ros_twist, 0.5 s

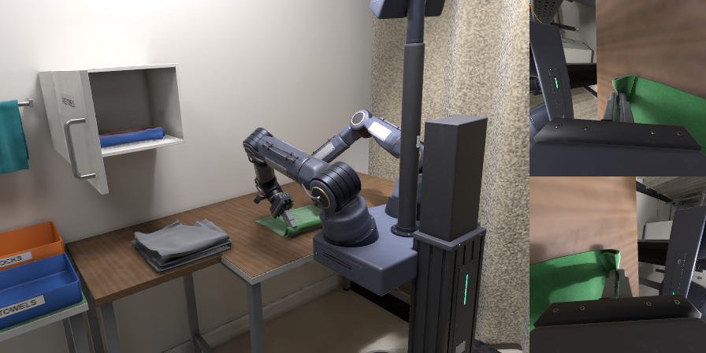R 407 -126 41, -76 3 -65, -65 3 76, 5. L 415 84 42, -76 2 -65, 65 -2 -76, 5. Base. Camera -718 958 665, 80 -53 -28, -57 -82 -6

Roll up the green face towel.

right_twist: {linear: {x: 0.030, y: -0.003, z: -0.012}, angular: {x: 0.00, y: 0.28, z: -0.01}}
right_gripper: {position: 0.006}
left_twist: {linear: {x: 0.031, y: -0.001, z: -0.011}, angular: {x: 0.00, y: 0.28, z: 0.00}}
left_gripper: {position: 0.006}
cmd_vel: {linear: {x: 0.000, y: 0.000}, angular: {z: 0.000}}
